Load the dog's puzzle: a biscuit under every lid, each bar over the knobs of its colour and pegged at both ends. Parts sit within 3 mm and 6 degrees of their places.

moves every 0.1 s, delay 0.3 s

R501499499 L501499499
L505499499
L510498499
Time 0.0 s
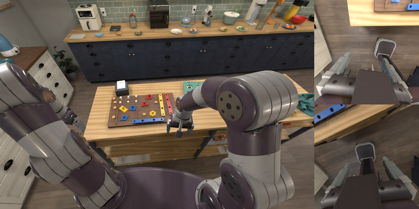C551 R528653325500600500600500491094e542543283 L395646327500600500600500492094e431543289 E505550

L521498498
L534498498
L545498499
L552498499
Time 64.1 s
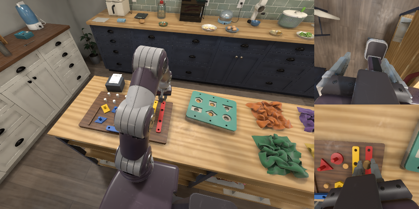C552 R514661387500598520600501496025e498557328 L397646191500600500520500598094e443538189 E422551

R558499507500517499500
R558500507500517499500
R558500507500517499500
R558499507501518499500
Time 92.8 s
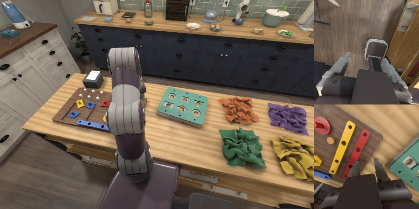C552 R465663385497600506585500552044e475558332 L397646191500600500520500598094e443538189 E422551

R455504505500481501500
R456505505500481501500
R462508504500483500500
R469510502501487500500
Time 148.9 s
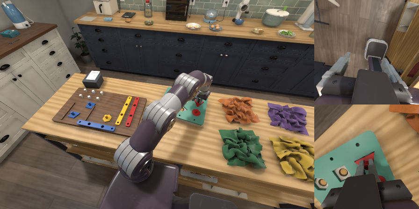C552 R575676394513598516579500438015e529588337 L396646190500600500520500598094e443538189 E422551

R499503499
hold
hold
hold
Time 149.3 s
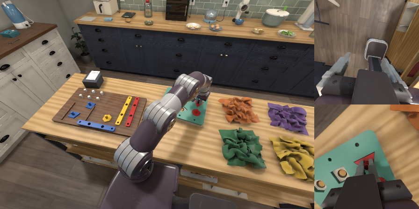C552 R575678394513598517579500438015e529589337 L397646190500600500520500598094e443538189 E422551

R498501499500500501521
hold
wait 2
R500495499
R500489499
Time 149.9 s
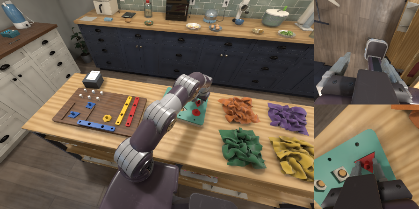C552 R575679394512598516579500438036e529589337 L396646190500600500520500598094e443538189 E422551

R495481499500499499500
R486472497
R473470494500498500500
R459474491500497500500
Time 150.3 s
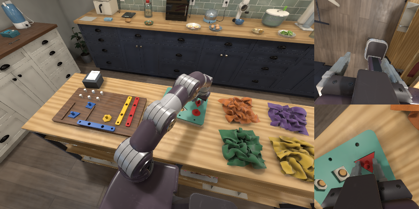C552 R575676394512598516579500439036e528587337 L396646190500600500520500598094e443538189 E422551

R449482490500496500500
R445488489500496501500
R445493489500496501500
R444495489499496501500
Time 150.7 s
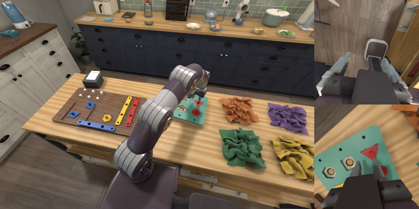C552 R562666392513598517581500441036e519571333 L396646190500600500520500598094e443538189 E422551

R444497488499496501500
R444498488500496501500
R444499488500496501500
R445499488500496501500
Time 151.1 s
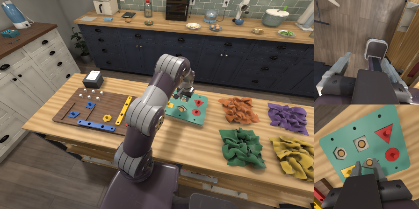C552 R540663387512598518584500446036e507561330 L397646191500600500520500598094e443538189 E422551

R444500488499496501500
R443500488499496501500
R444500489500496501500
R444499489500496501500
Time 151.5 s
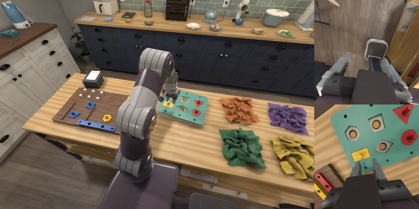C552 R518663382511598519587500450036e495556326 L397646191500600500520500598094e443538189 E422551

R444499488500496501500e473492495
R444500488500496500500 Le500500500
R444500488500496501500
R445500488500496501500
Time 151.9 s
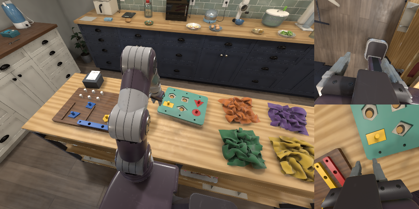C552 R495663378510598519589500455036e484552323 L397646191500600500520500598094e443538189 E422551

R444499488500496501500
R444500488499496501500
R444500488499496501500
R445500488500496501500
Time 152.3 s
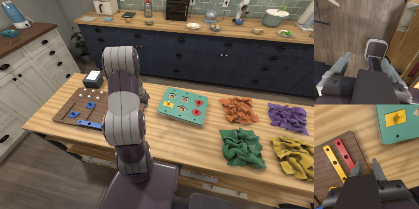C552 R473663373509598520592500460036e473552320 L397646191500600500520500598094e443538189 E422551

R445501488500496501500
R445502488500496501500
R445503488500496501500
R445504488500496501500
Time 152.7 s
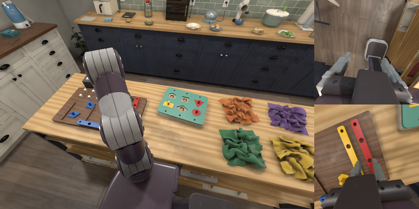C552 R450663369508598520594499465036e463553318 L397646191500600500520500598094e443538189 E422551

R450507489499496501500
R458509491499496501500
R470510493
R483510496
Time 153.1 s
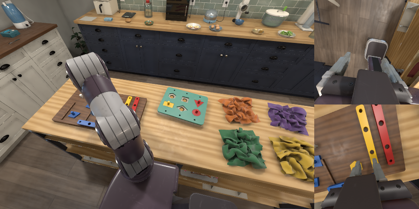C552 R428664364507598521595499470036e451557317 L397646191500600500520500598094e443538189 E422551

R493508498
hold
R500500499
hold
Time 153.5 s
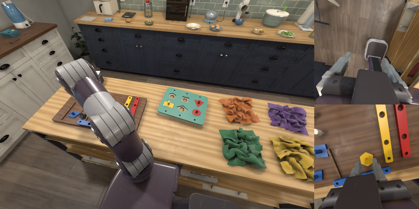C552 R417669362507598520596499472036e446561318 L397646191500600500520500598094e444538189 E422551

hold
R501499499
hold
R503499499
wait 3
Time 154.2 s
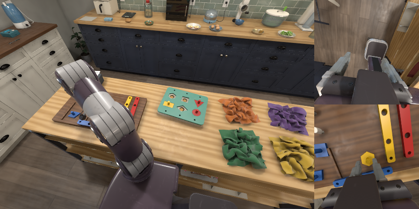C552 R417669362506598520596500472036e446561318 L397646191500600500520500598094e443538189 E422551

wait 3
R501504499e497500503 Le500501500
R502510499500499501500
R501516499
R502519499
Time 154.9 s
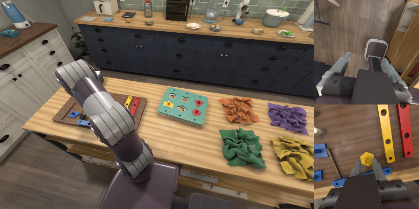C552 R417670362506598520596500472036e445561318 L397646191500600500520500598094e444538189 E422551

R501516499
R501510500
R500504500
R501501499
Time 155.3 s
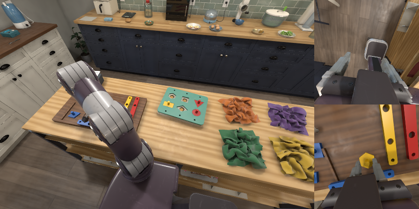C552 R418677361505598520596500473036e443565321 L397646191500600500520500598094e444538189 E422551

hold
hold
R501499499501500500472
hold
